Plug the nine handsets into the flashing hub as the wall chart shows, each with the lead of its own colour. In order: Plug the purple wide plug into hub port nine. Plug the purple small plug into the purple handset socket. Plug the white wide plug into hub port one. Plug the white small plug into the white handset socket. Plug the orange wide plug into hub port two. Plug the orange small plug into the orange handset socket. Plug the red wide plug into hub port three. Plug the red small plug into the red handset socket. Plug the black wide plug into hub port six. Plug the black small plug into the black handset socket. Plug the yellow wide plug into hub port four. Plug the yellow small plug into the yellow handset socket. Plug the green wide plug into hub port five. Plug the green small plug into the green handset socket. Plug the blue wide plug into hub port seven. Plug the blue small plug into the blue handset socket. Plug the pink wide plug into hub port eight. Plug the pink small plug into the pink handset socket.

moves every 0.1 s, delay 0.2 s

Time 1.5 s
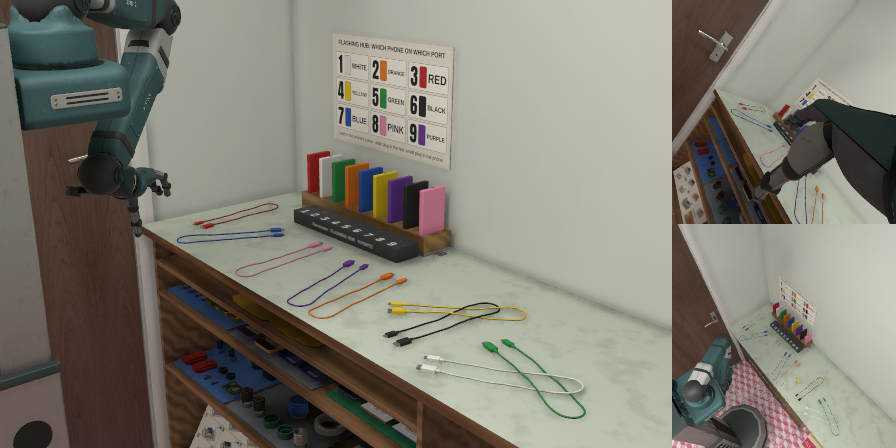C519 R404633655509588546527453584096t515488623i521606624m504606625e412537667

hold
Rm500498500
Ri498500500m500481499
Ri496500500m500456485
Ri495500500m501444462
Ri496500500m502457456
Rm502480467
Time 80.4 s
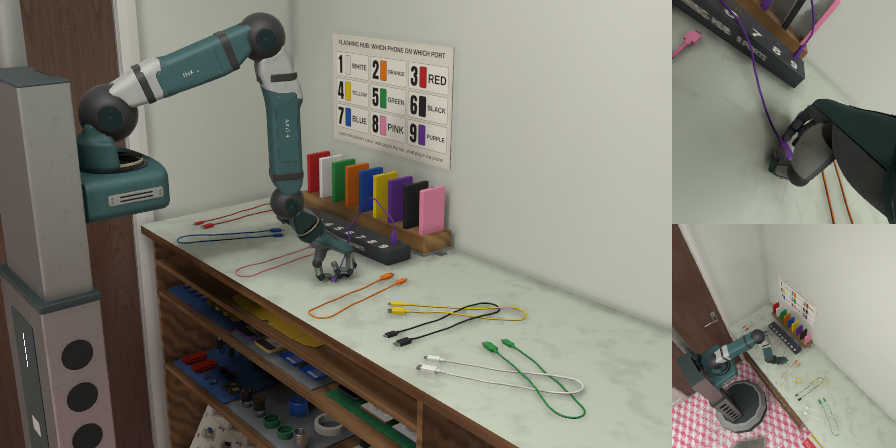C519 R498690696499600500595501531003t518534607i518560607m507544574e462550681

Rt500501498i500498499m500500497
Rt500503498i500497499
R499502499t500503499m500500497
R499501499m500500497
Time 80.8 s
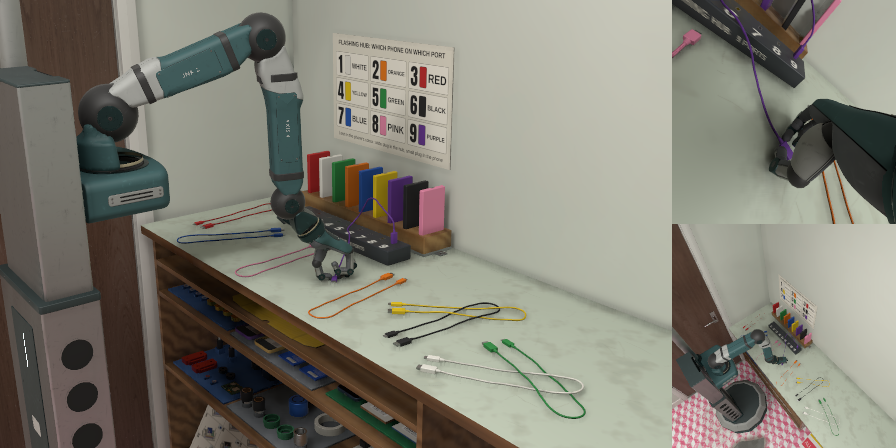C519 R498690696498600500595502531003t518534605i518560606m507544572e462550681

R499500499m500500497
Rm500500497
R500499500i500497500m500500497
Rt500501500i500498500m500500497
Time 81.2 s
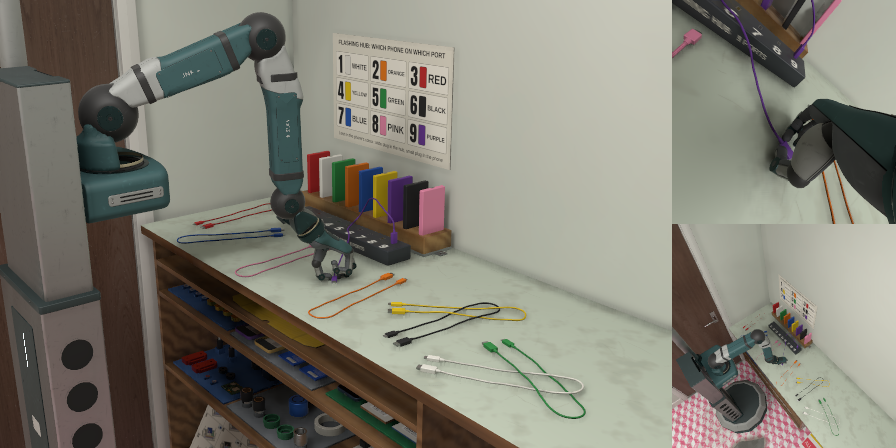C519 R498690696498600499595502531003t518534606i518560607m507544569e462549681

R500497500m500500499
R500496500
R500497500t500502499m500500502
hold
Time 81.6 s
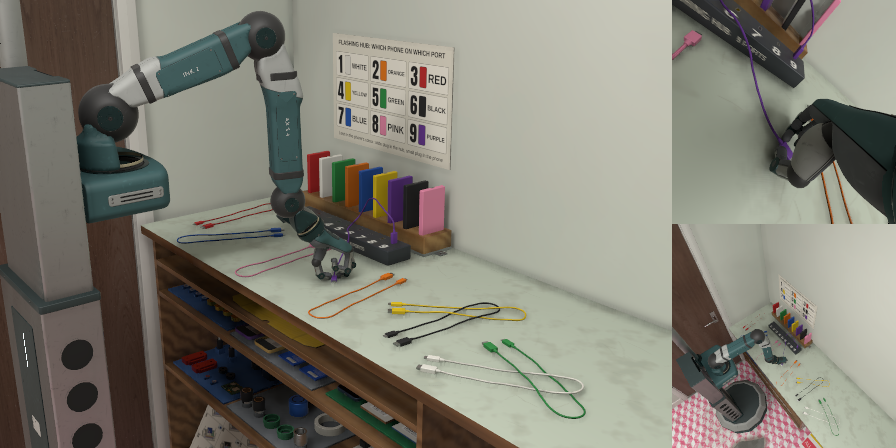C519 R498689696498600499595502531003t518534606i518559607m507544566e462548681

hold
R500503500
R500505500t500501500
Ri500499500
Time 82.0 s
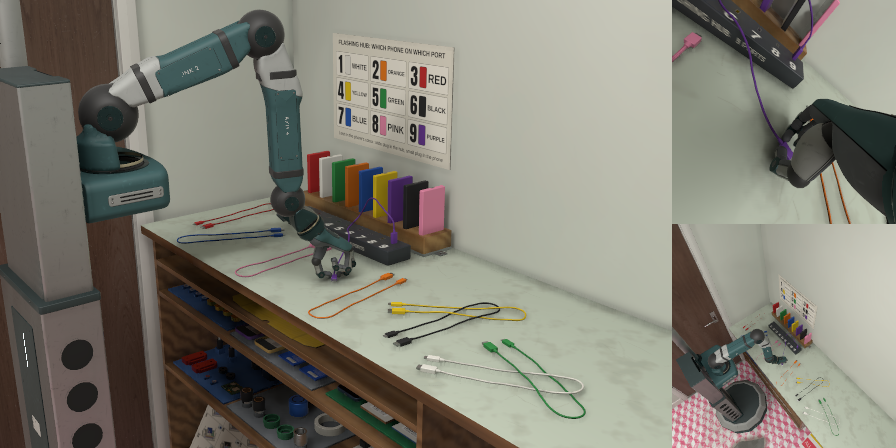C519 R498689696498600499595502531003t518534606i518559607m507544568e462548681

Rt500499500i500501500
R500501499t500497500i500504500
Rt500497500
hold
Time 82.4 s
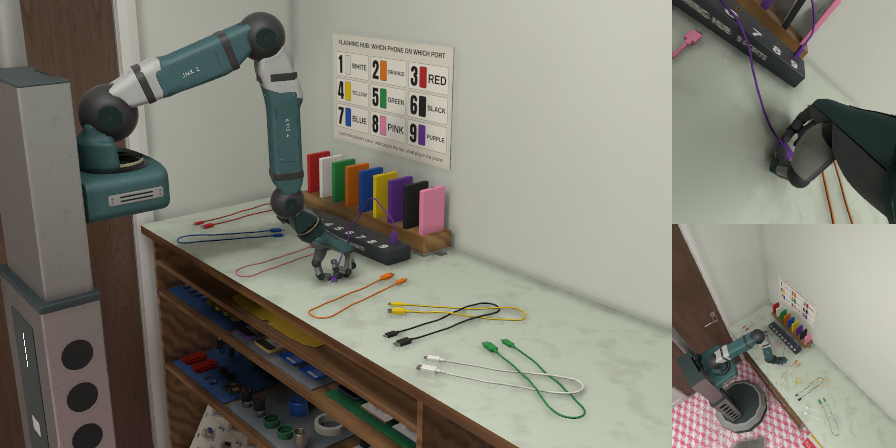C519 R498690696498600499595502531004t517533606i518560607m507544568e462549681

Rt500499500i499502501
R501502499
R501503497500501500500t500505500i500497501m499500506
hold
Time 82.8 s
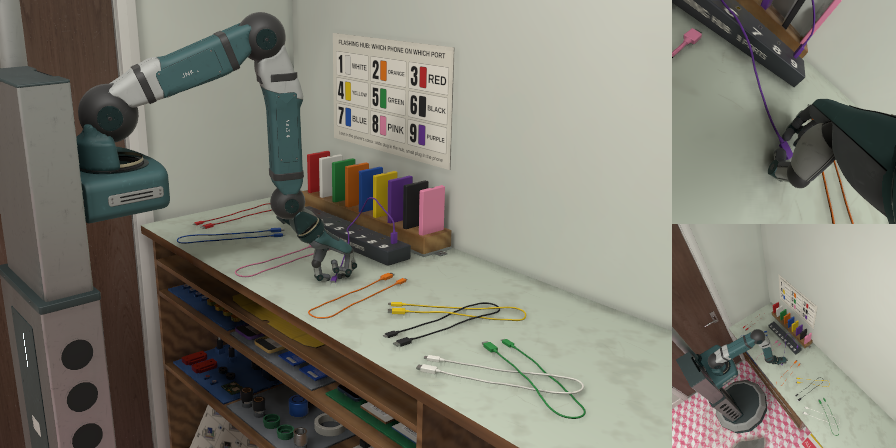C519 R498690696498600499595502531007t517530606i518562607m507544568e462549681

Ri500497501
Rt500499499i500501500
Rt500501498i500499499m500500499
Ri500498499m500500497
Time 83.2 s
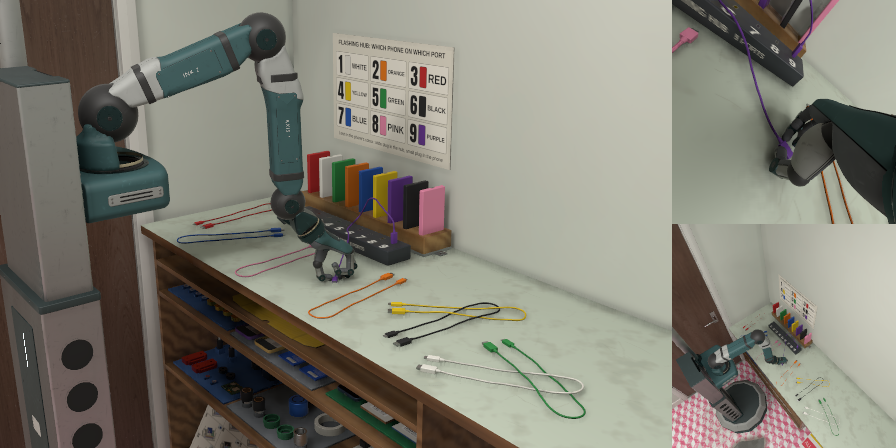C519 R498690695499600500595502530003t517533607i518560607m506544573e462550680

hold
R499501499t501502500m500500497
R499500499i500498501m500500497
R500499499m500500497
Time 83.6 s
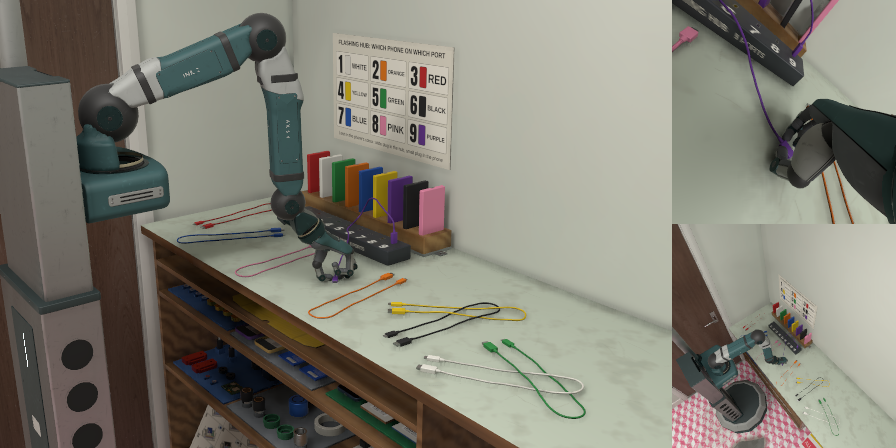C519 R498690695498600500595502530003t517534605i518560606m506544571e462550680

Rt500502499i500498500m500500497
Rt500503499i500497499m500500497
R500499500m500500497
R500497500m500501498
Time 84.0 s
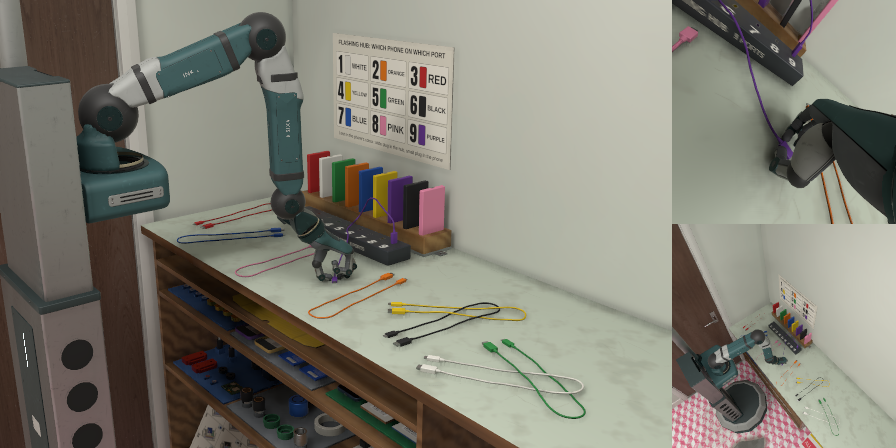C519 R498690695498600499595502530003t518534606i518560607m506544567e462549680

R500496500
R500497500
hold
hold
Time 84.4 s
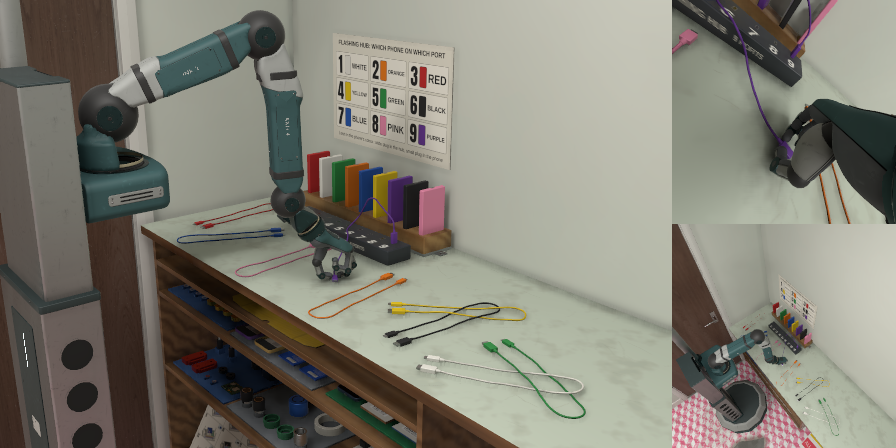C519 R498689695498600499595502530003t518534606i518559607m506545565e462548680

hold
R500502500
R500505500
Rt500501500i500499500
Rt500499500i500501500
Rt500496500i500503500
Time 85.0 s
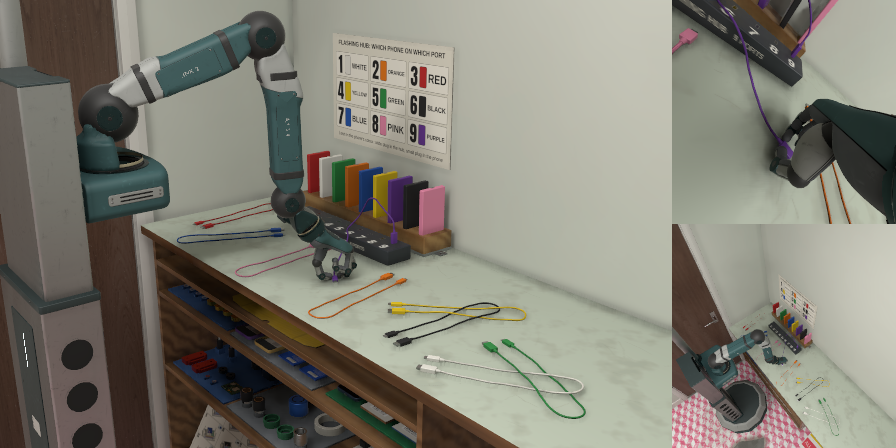C519 R498690695498600499595502530003t518534606i518559607m506545565e462549680

Rt500495501i500504500
Rt500496500
Ri499503500m500499503
Rm500499504
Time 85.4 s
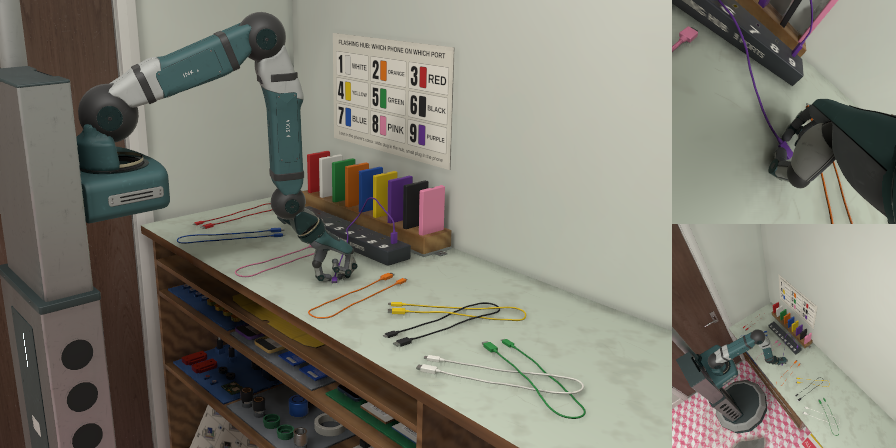C519 R498690695498600499595502530007t517531606i518561607m506545565e462549680

R500499500
R500494500m500500504
R500487499m500500505
R501482496500501499500i500501501
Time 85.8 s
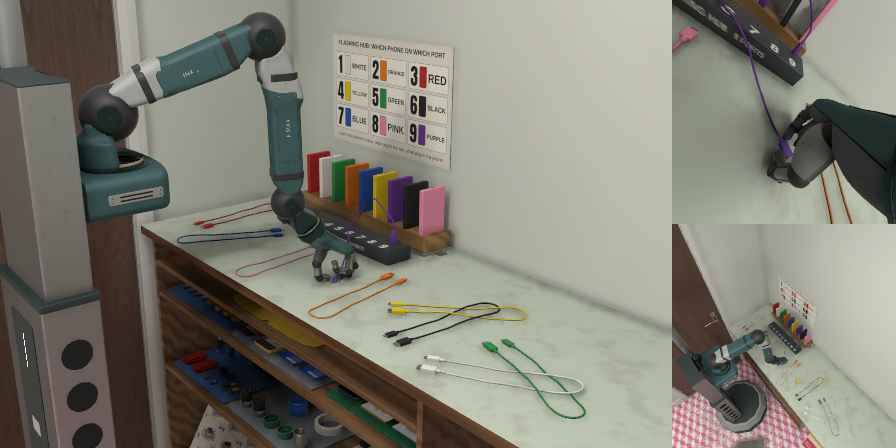C519 R498690695498600499595502530010t518529606i518564607m506544568e462548680

R502481492501502497500m500500504
R503484490501503496500t500503500i500498500m500500501
R503488490501502497500t500501500i500499500m500500501
R502493494500501498500t500502499i500498499
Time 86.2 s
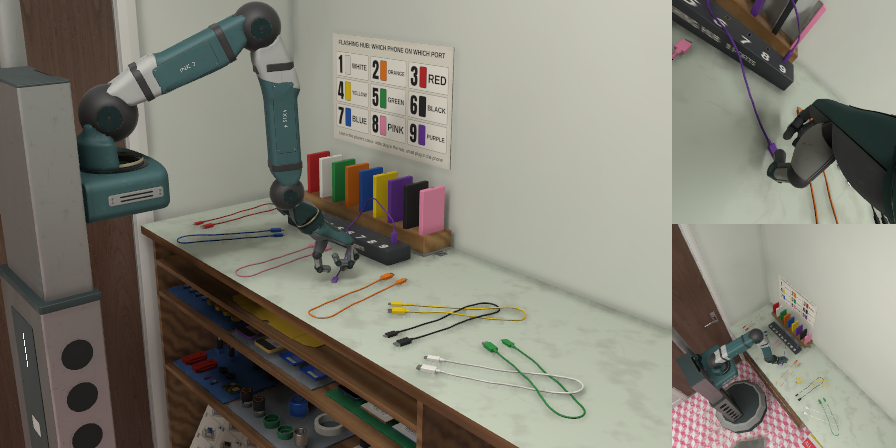C519 R499682693501600500596499528011t518529606i518565608m506543574e459542677

Rt500500501i500500501
Rt500501499i500498499
Rt500502499i500497499m500500497
R500501500501501500500t500499500i500499500m500500501
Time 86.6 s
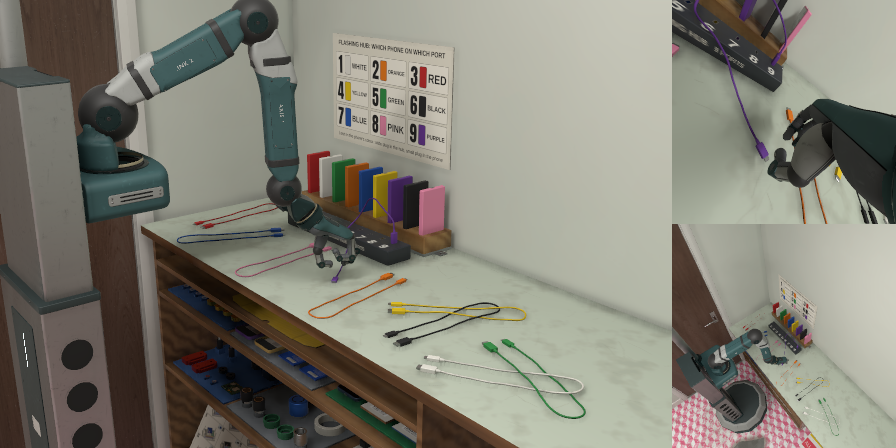C519 R499680691503600501596497527008t518530606i518564608m506543574e459541676

R500506503505506502500t500499501
R499511505509512504500i500501501
R498514507511514505500
R498514507510513504500
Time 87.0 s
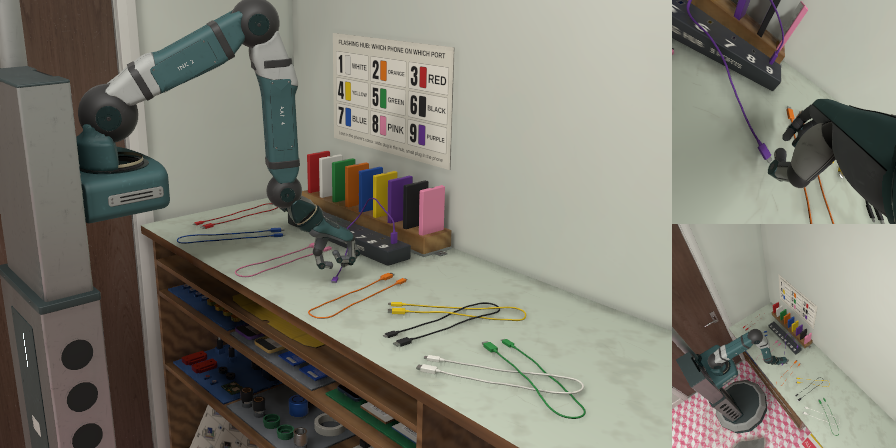C519 R499682692501600507598498518008t518530606i518563608m506543574e460543677

R499514505508510503500
R500514503505507502500
R499512501
R500509500
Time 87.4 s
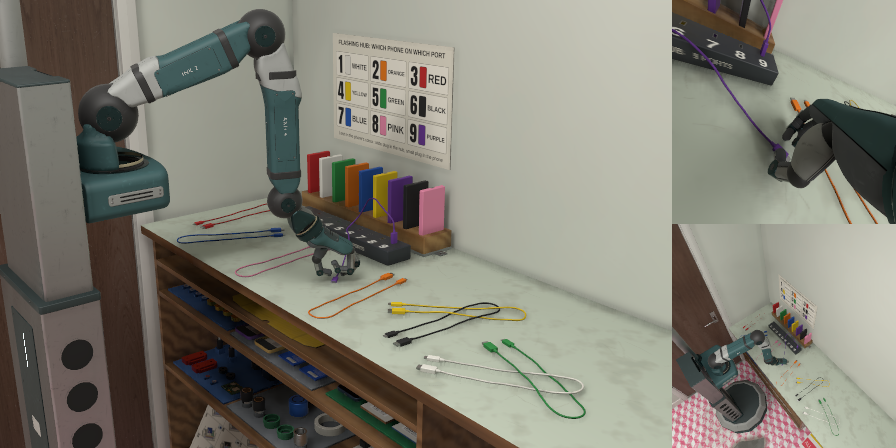C519 R498688695498598519600502503008t518530607i518563608m506543574e462548678

R500505500
hold
Rt500505500i500496500
hold
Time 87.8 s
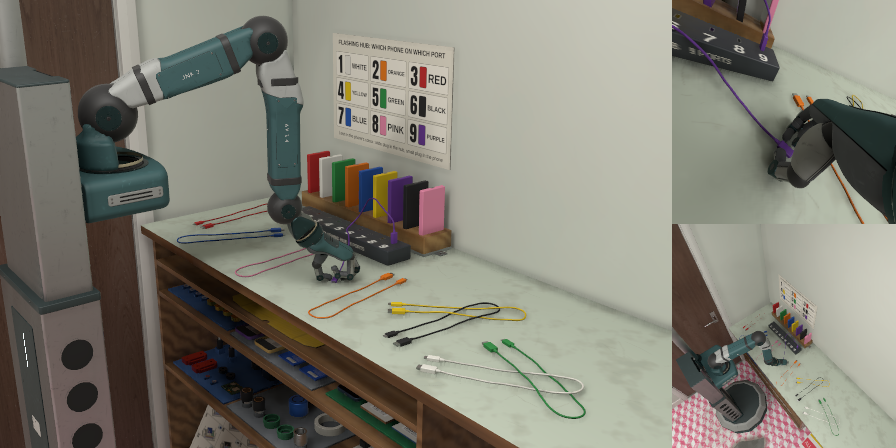C519 R499690695498598520600502502007t518530606i518563607m506543575e464551679

hold
Ri501496501
Rt500499500i500499500m500500499
Rt500501499i500498499m500500497
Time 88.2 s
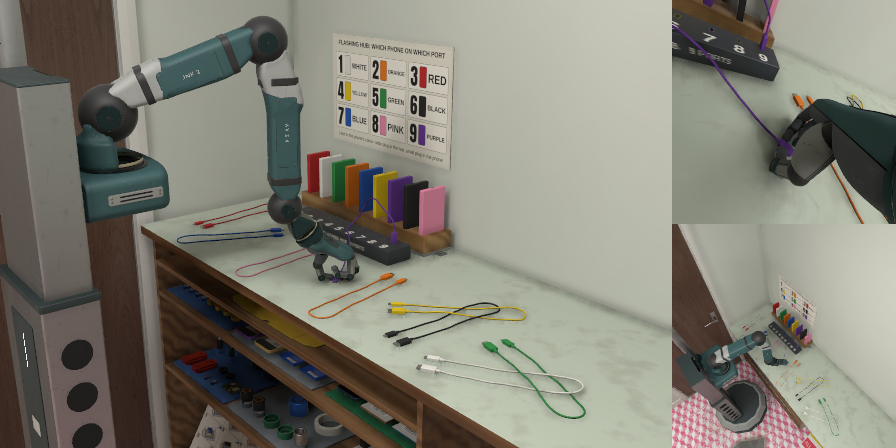C519 R499690695498598520600502502003t518534606i518560607m506543574e464551679

R499503500498497500500
R499502500494492500500t500503499i500497499m500500497
R499501500492489499500m500500497
R499501501491487499500
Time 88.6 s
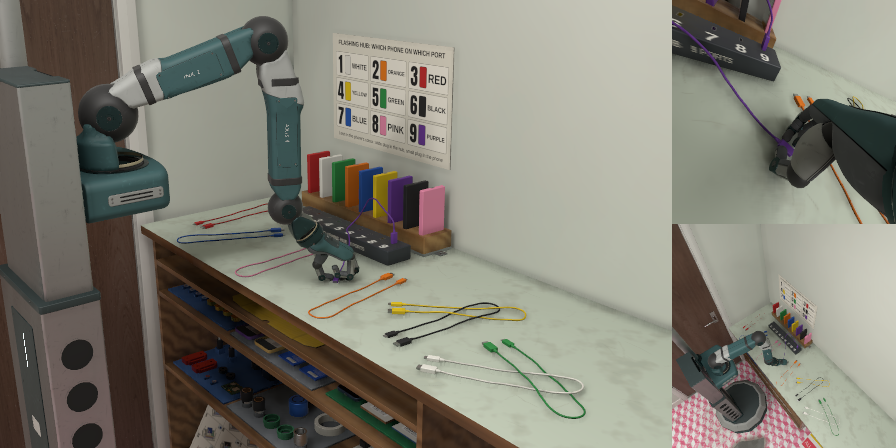C519 R499690695498599516600501507002t518534605i518559606m506543572e463551679

R499501501491487499500m500500497
R499500501491487499500
R500500501493489499500m500500497
R500499501496494500500
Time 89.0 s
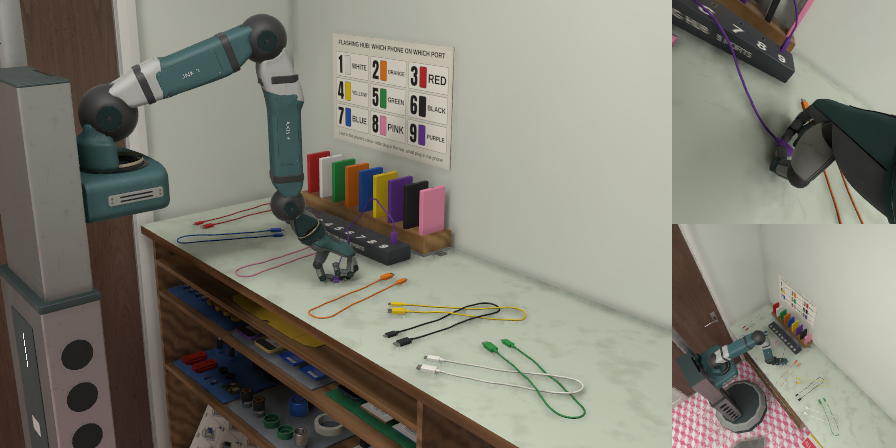C519 R499690695498600505597501522002t518534606i518559606m506543569e463550679

R500498500
Ri500498500m500501498
R500499500t500501500m500501499
R500499500m500501501
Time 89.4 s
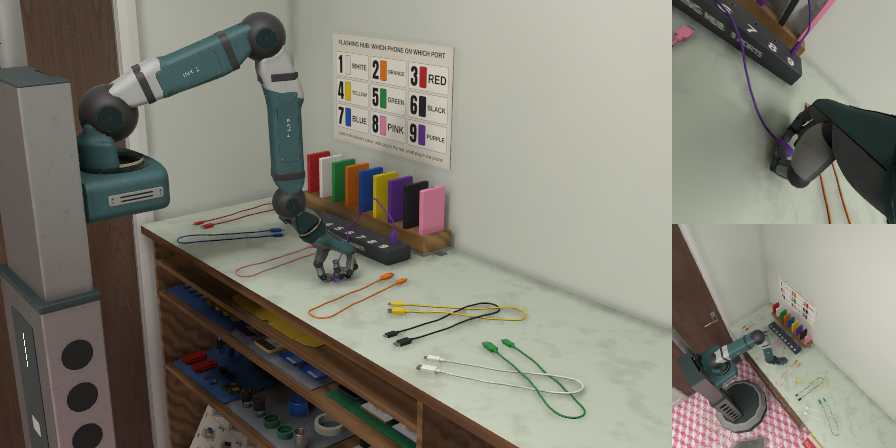C519 R499690695498600499596502529002t518534606i518558607m506543566e462549680

R500498500m500500502
R500496500
R500496500
hold
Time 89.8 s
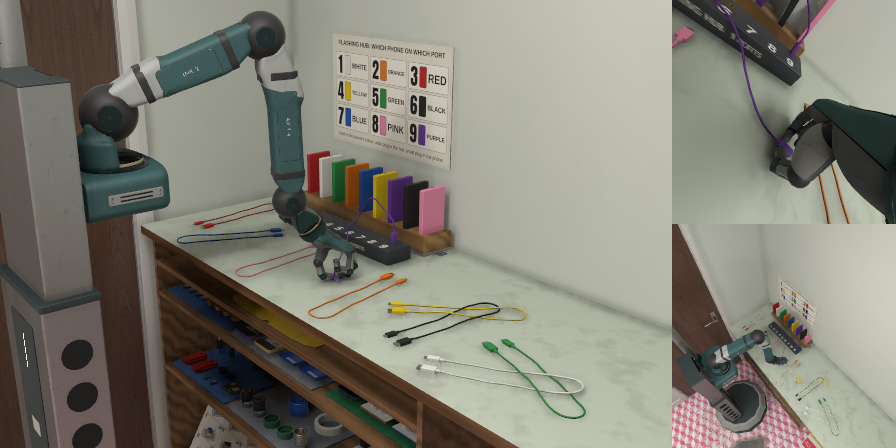C519 R499689695498600499596502529002t518534606i518558608m506544567e462549680

hold
hold
R500504500
R500507500m500500501
R500505500t500501500i500499500
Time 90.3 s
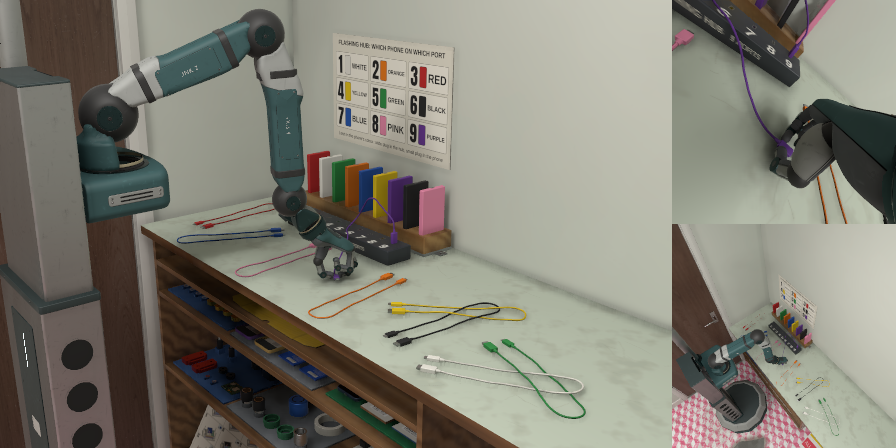C519 R499688695498600499596502529002t518534606i518558608m506544567e462548679

Rt500499500i500501500m500500499
Rt500497500i499504500m500500499
Rt500495501i499504500
Rt500496501
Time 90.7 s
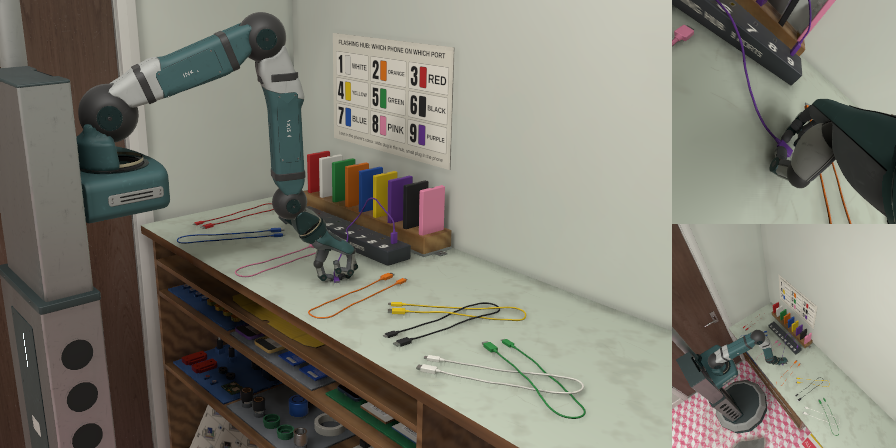C519 R499690695498600499596502529003t518533606i518559607m506544567e462549680

Rt500499500i500503501
hold
R500501500i500502501
R500502500
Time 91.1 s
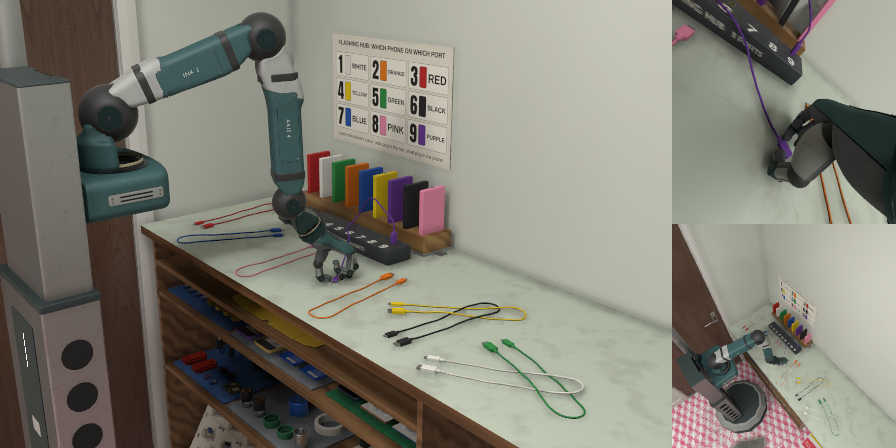C519 R499690695498600499596502529008t518529607i518562607m506544567e462549680

R500503500t500505500i500497501m500500508
Ri500496501
R500503499
Rt500499499i500501500
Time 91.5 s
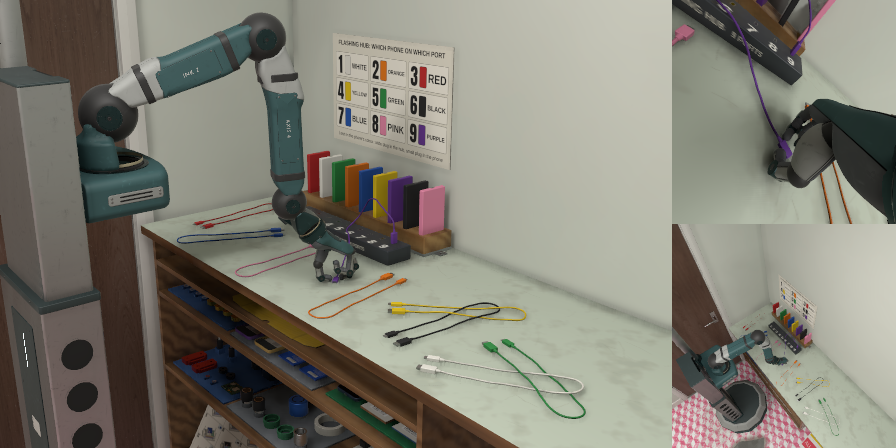C519 R499690695498600500596502529005t518532607i518561607m506543570e463550680

Rt500501498i500499499m500500499
Ri500498499m500500497
hold
R499501499t500502499m500500497
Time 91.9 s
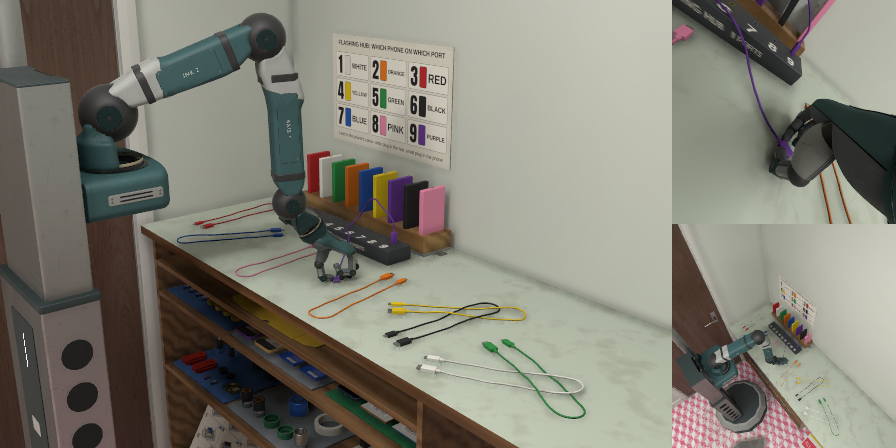C519 R499690695498600499596502529004t517533606i518561606m506544574e463550680

Rm500500497
R499500500i500498500m500500497
Rm500500497
R499499500500500500500t501502500m500500497
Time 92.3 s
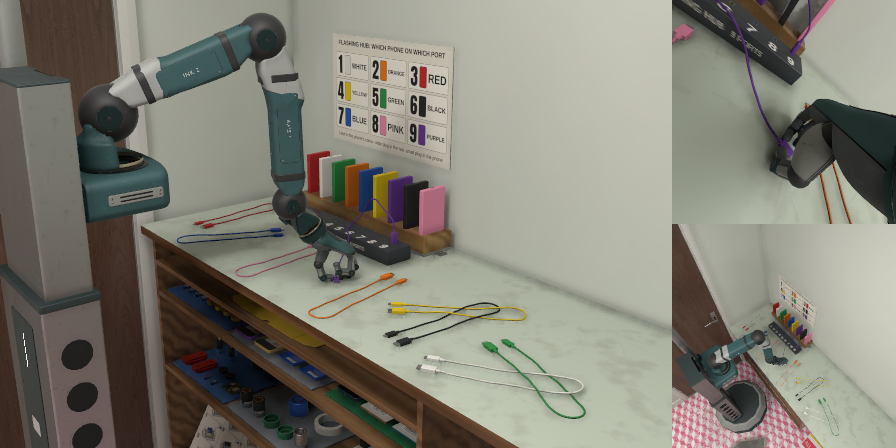C519 R499690695498600499596502529003t517534605i518559606m507544570e463550680

Ri501497500m500500497
R500497499m500500497
R501496499t500503499
R500497500i500497499
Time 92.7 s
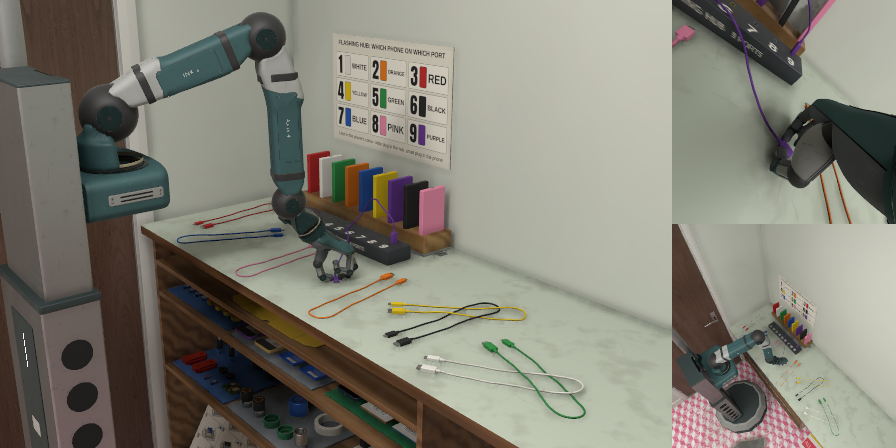C519 R499690695498600499596502529003t518534606i518559607m507544567e462549680

Rm500501499
hold
hold
R501485500t501504499i501496499
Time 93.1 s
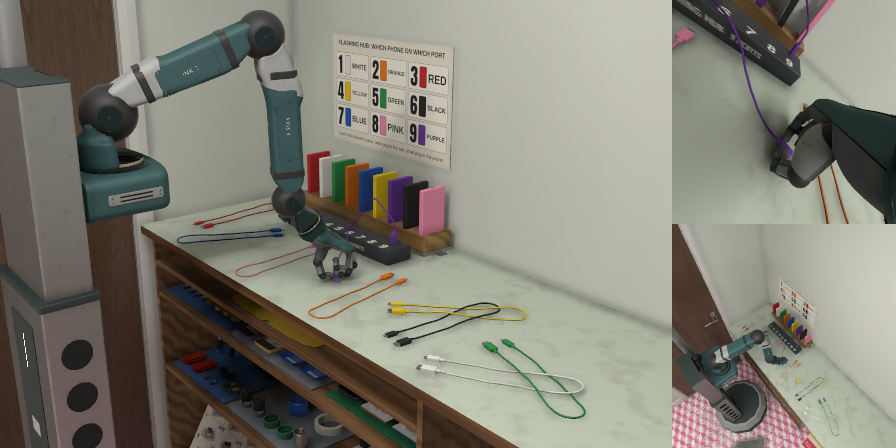C519 R498689694498600499596502529002t517534606i519558607m507544565e462548679

R503470502500499500500i501496498
R508464505499497499500m500500499
R514465508498496498500t501505498
R519467510498495498500
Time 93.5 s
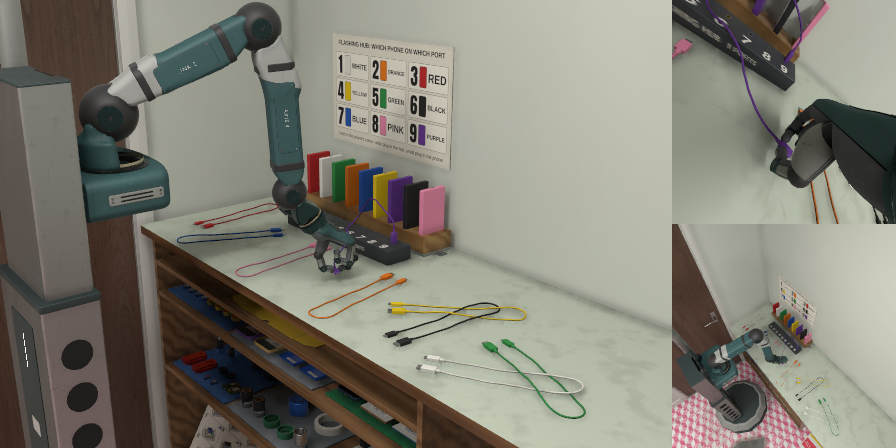C519 R499683695498600499595502530002t517534606i519558608m507545564e459543679

R521469511497494498500
R521470512497494498500
R522470513497494497500
R524472514497493497500
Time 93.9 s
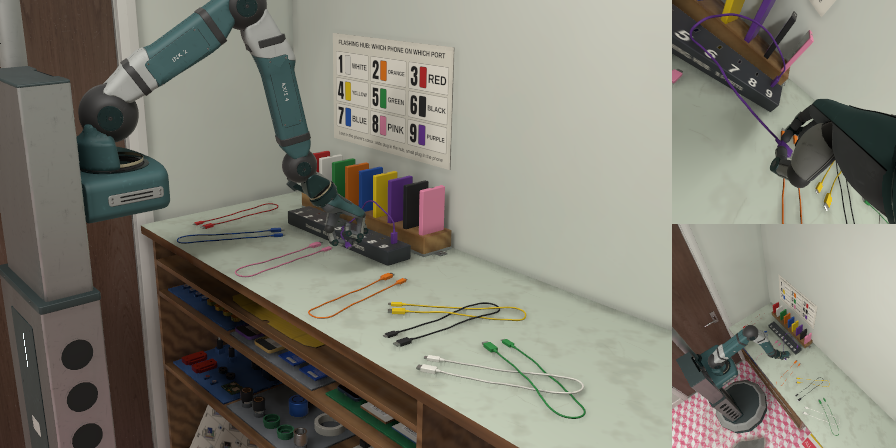C519 R507668699502600496593500537002t517534606i519558607m507545563e453532678

R526476516496492496500
R529483517496492496500
R532489518496492496500
R533498519496491495500
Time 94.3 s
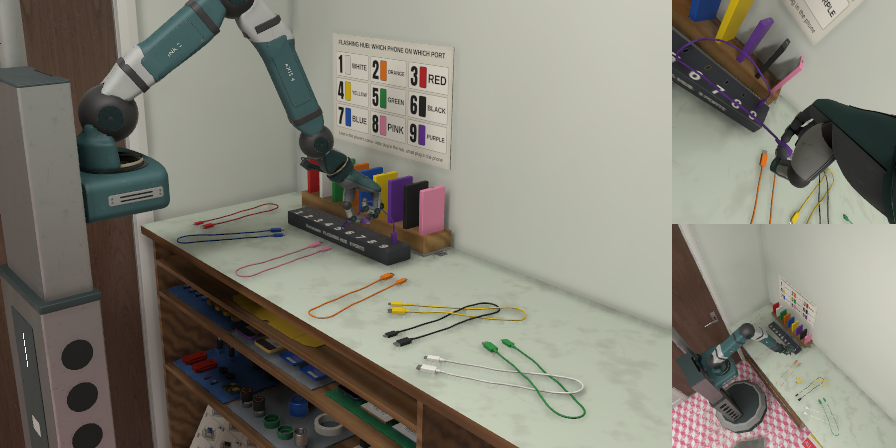C519 R519655705508599490588498548002t517534606i519558607m507545563e449528679

R531506519496491495500
R526517516496493496500
R521527512497495497500
R512535507499497498500
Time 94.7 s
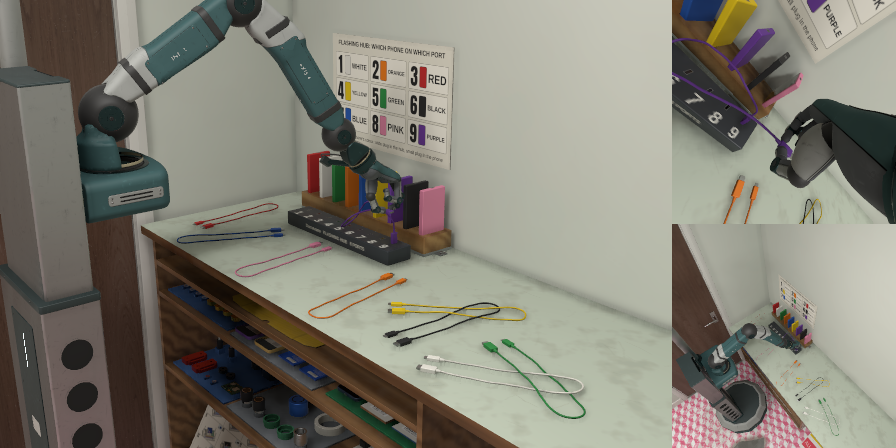C519 R531655712515598486582496557002t517534606i519558607m507545563e452533681

R504537503500499498500
R500534501
R500527500
R500516500
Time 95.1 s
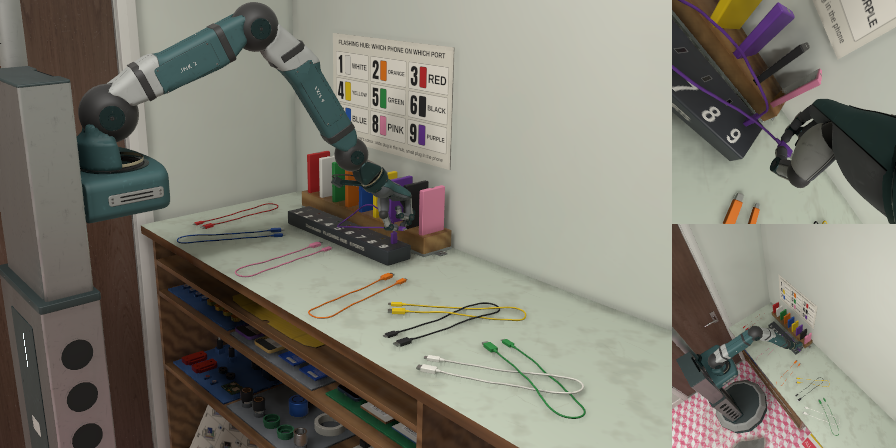C519 R537668716518597484579496562002t517534606i519558607m507545563e459546685

hold
R499501500
hold
R499501500
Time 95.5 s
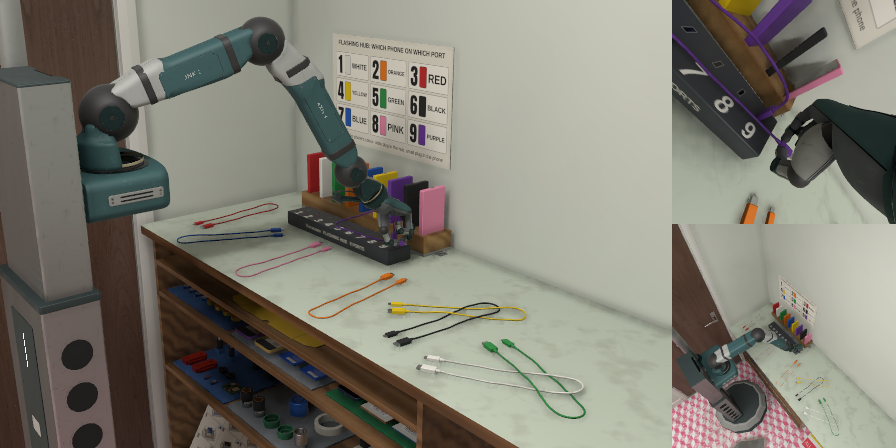C519 R537676716519597484579495562002t517534606i519558607m507545563e461552686

R499506499
R499512499
R500514500
R500513500t502504499
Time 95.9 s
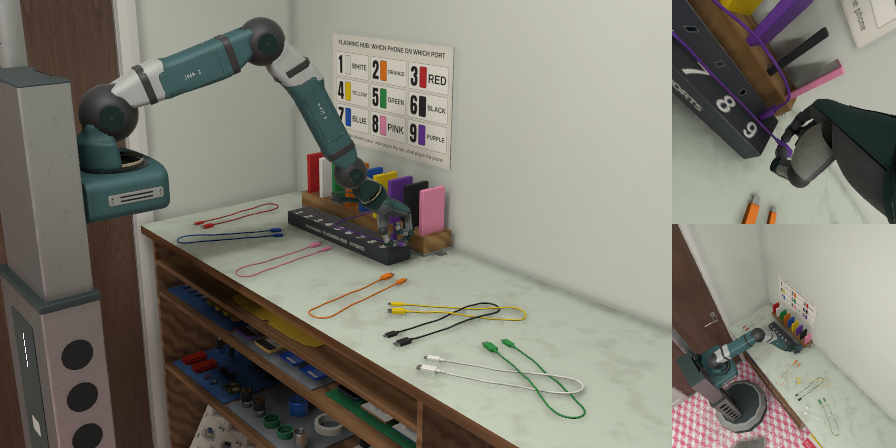C519 R537677716519597484579495562002t517534606i519558607m507545563e462553686

R499511500
R499510500
R500507500
R501501500
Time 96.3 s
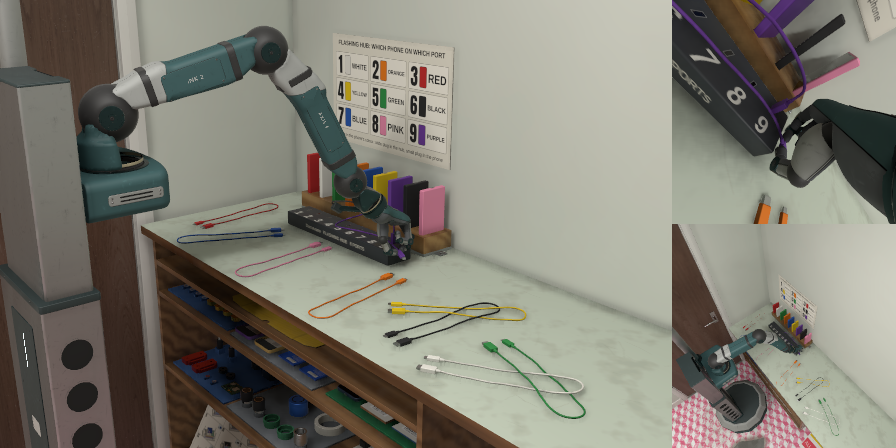C519 R537683716519597484579495561002t519534607i519558607m507545563e463558686

R500492499
R500485499
R501480499
R500481499
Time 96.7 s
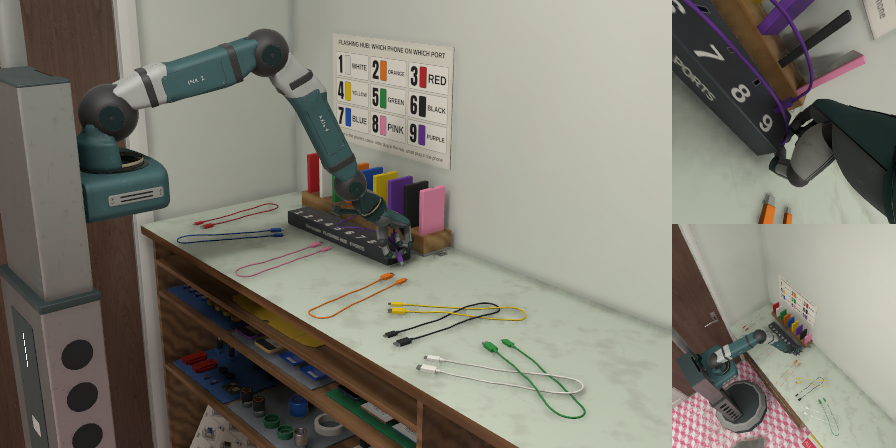C519 R537682716519597484579495561002t519534607i519558607m507545563e463556686

R500487500
hold
Rt500504498i500497499m500500501
hold
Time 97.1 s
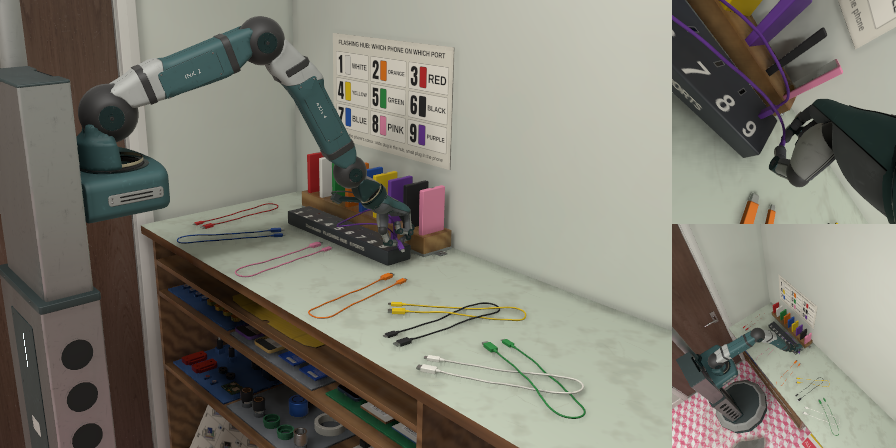C519 R537675715519597484579495561002t519534607i519558607m507545563e461551685

R500498500t500505497i500496498m500500502
R500485500t501509495i502492496
R500471500t501513493i502489494
R501460501i502488494m500500499
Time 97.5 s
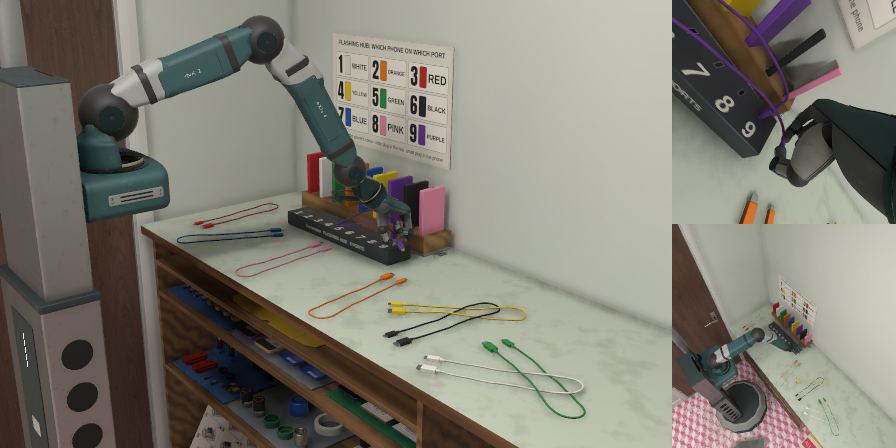C519 R537675715519597484579495561002t519534607i518558607m507545564e461551685

R501454504m500500498
R502453511501500501500
R502455519501500502500
R504461528502499502500
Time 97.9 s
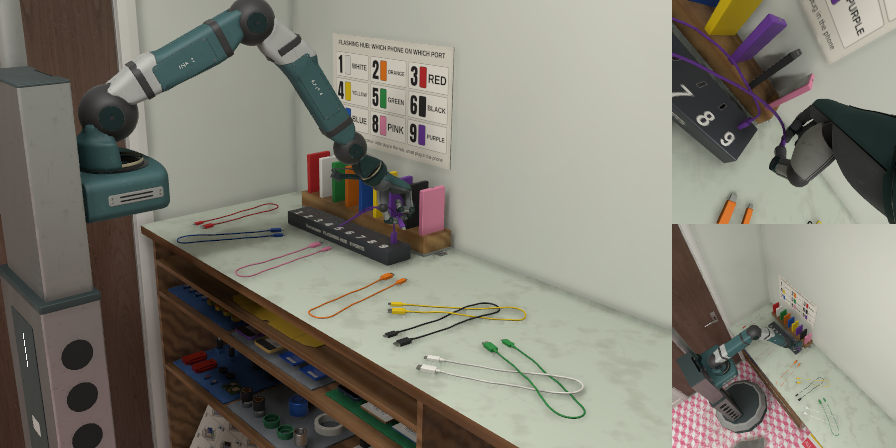C519 R537659716519597485579494562002t519534607i518558607m507545564e456540684

R506469537503499503500
R507482544504500503500
R507493548505500503500
R507500549505500503500
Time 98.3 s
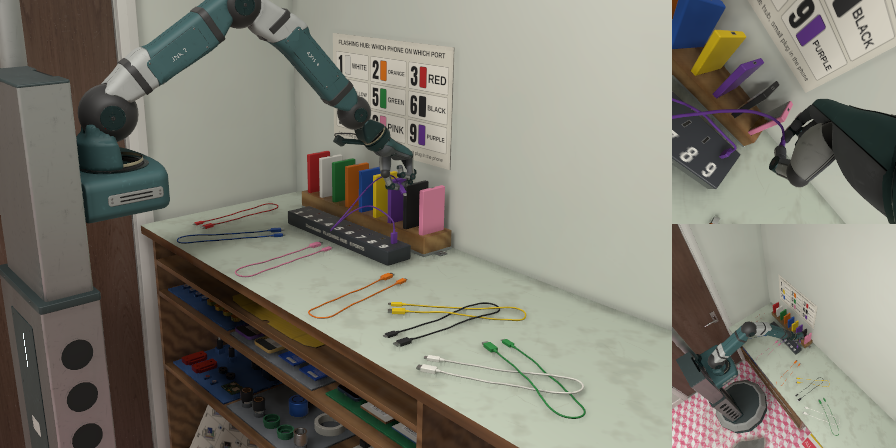C519 R539642730516598489578495562002t519534607i518557607m507545563e450534687

R506503549505501504500
R505505545504501503500
R505504540504500502500
R504503533503500502500
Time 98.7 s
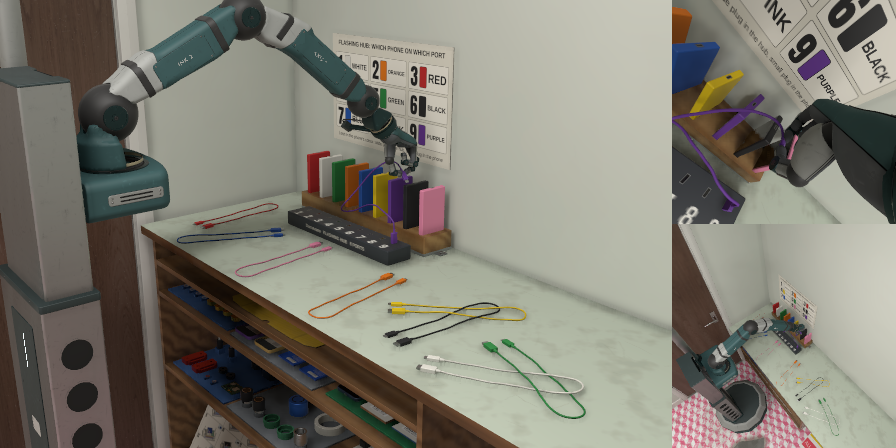C519 R541642748510599494579495561002t519534607i518557608m507545563e452541694

R503503525503501502500
R501502514
R500500505
hold
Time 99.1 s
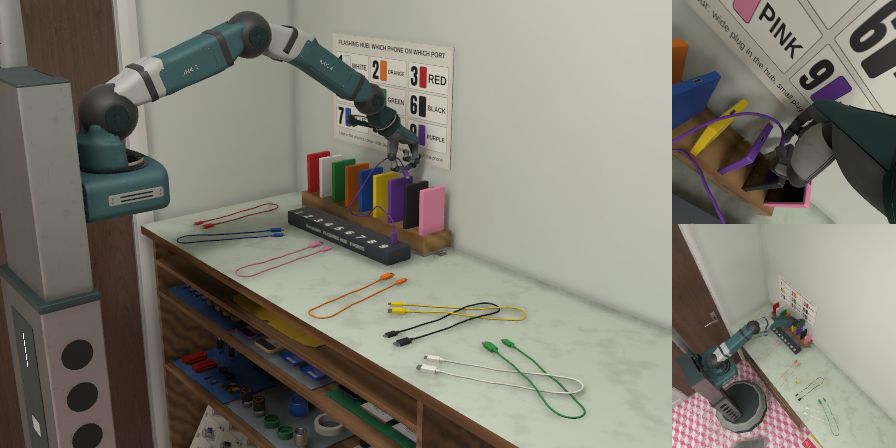C519 R543643763507600498580496560002t519534607i519557608m507545563e454551700

hold
R494501509501500500500
R487501517502499501500
R485501520502499502500
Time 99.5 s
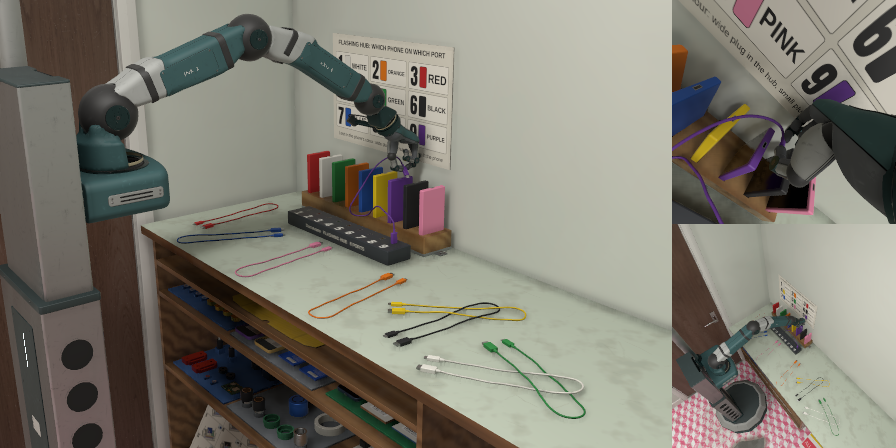C519 R543643764507600499580495560002t519534607i519557608m507545563e453552701

R486502518502500502500
R491507512
R495511505
R500510500
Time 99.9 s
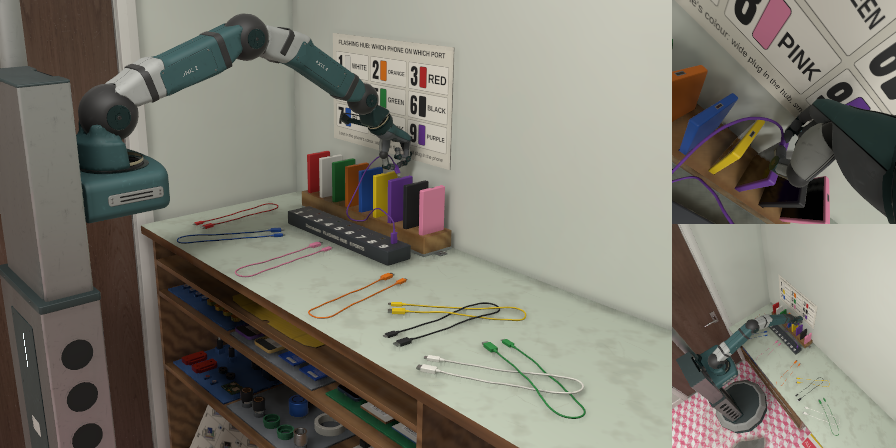C519 R537644772505600502580495560002t519534607i519557608m507545563e451552704

R503505497
R505501494
R505500493499500499500
R505498494
